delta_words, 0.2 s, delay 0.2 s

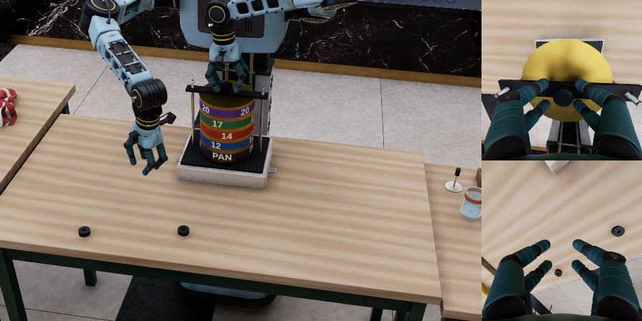R -224 985 1354, -12 99 11, 72 16 -68, 31, tips 18 -24 131, 19 24 130, -19 24 131, -19 -24 131. L -12 869 1567, 9 99 -3, -98 10 16, 36, tips 19 26 131, 19 -26 132, -19 -26 131, -19 27 131. Base. Camera 1145, 2 58 81, 100 -3 0

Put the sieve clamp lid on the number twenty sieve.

R right 0 open 1t500500500i500500500m500501500r500499500 L right 1 up 8 away 1 ccw 1 close 6t500497500i500503500m500503500r500498500 B500500500
